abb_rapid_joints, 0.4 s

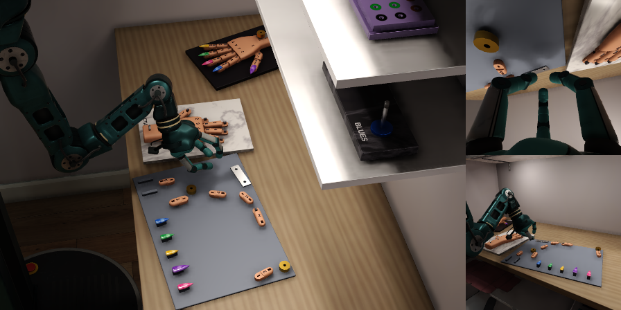R joints -13 6 118 -32 -114 -42, 496 23 69, 65 3 -76, 49 74 45, 25, tips 0 -21 152, 18 11 153, -18 10 152. Torso joints 642. Base. Camera 336 -1238 1389, 12 69 -72, 99 -16 0
MoveAbsJ [-12.9,5.9,117.6,-32.2,-114.4,-41.5], vmax, fine, tool0;
g_MoveTo 25.3;
Set_thumb [0.0,-20.9,152.2];
Set_index [18.2,10.5,152.5];
Set_middle [-18.0,10.4,152.3];
Set_torso [641.7];
Set_base [0.0,0.0,0.0];

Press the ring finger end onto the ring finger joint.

MoveAbsJ [-9.7,12.2,111.4,-45.6,-113.0,-79.7], vmax, fine, tool0;
g_MoveTo 24.9;
Set_thumb [0.0,-20.4,152.2];
Set_index [18.4,10.5,152.5];
Set_middle [-17.7,9.9,152.1];
Set_base [0.2,0.0,0.0];
